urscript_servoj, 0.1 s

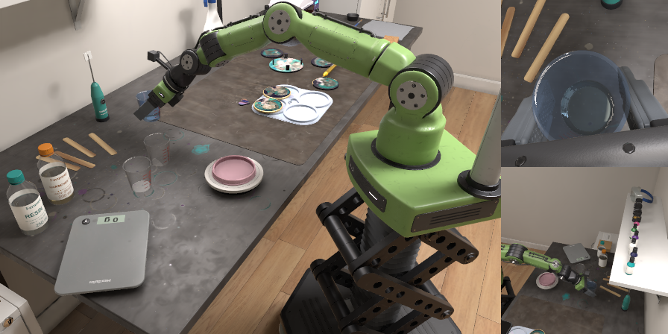R joints 50 72 25 56 7 8 153, 574 -436 100, 64 -36 -68, -48 -88 0, 67. Torso joints 184. Camera 561 700 691, -20 -78 -59, -97 25 -1
servoj([0.8778, 1.2568, 0.4335, 0.9729, 0.1197, 0.1364, 2.6696])
rq_move(74)
set_torso([0.184])

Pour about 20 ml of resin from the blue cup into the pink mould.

servoj([0.9475, 1.0991, 0.4631, 1.2786, 0.0920, 0.0206, 2.6600])
rq_move(89)
